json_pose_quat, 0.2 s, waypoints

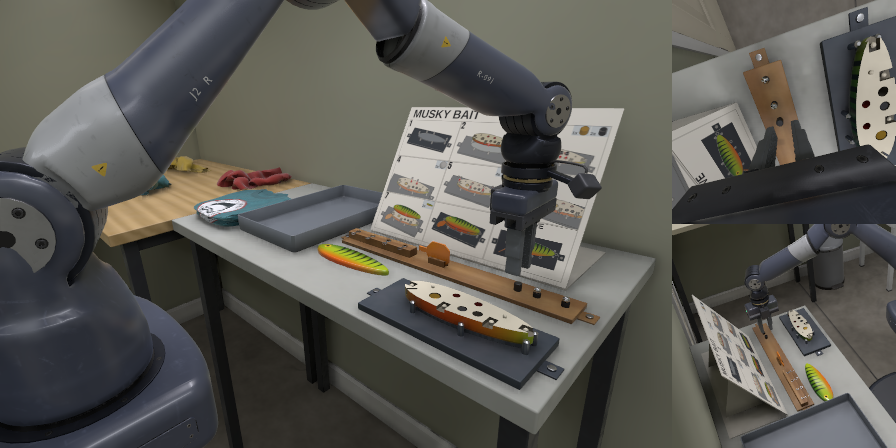R 606 -203 58, 0 0 -100, -100 0 0, 23. Base. Camera 40 -438 332, 62 71 -33, 74 -67 -6
{"arm": {"position": [0.606, -0.203, 0.058], "rotation": [0.000, -0.707, 0.707, 0.001], "gripper": 0.023}, "base": [0.000, 0.000, 0.000]}

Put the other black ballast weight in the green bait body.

{"arm": {"position": [0.613, -0.203, 0.046], "rotation": [0.002, -0.707, 0.707, -0.002]}}
